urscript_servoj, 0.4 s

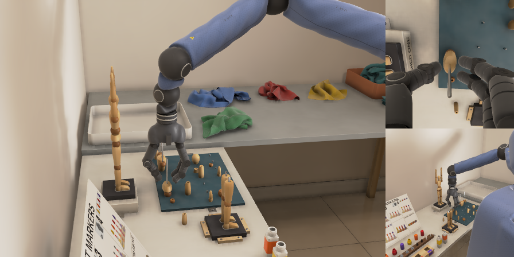R joints 109 20 -122 90 -65 18 -46, 842 -79 65, 0 0 -100, -90 -43 0, 29, tips 0 -27 177, 15 25 178, -15 25 178. Torso joints 565. Camera 471 1027 709, 23 -89 -39, -97 -26 2
servoj([1.9082, 0.3459, -2.1220, 1.5724, -1.1347, 0.3066, -0.8030])
rq_move(207)
set_thumb([0.000, -0.027, 0.177])
set_index([0.015, 0.025, 0.178])
set_middle([-0.015, 0.025, 0.178])
set_torso([0.565])

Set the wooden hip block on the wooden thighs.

servoj([1.8854, 0.3374, -2.1365, 1.5700, -1.1093, 0.2799, -0.7851])
set_thumb([0.000, -0.027, 0.176])
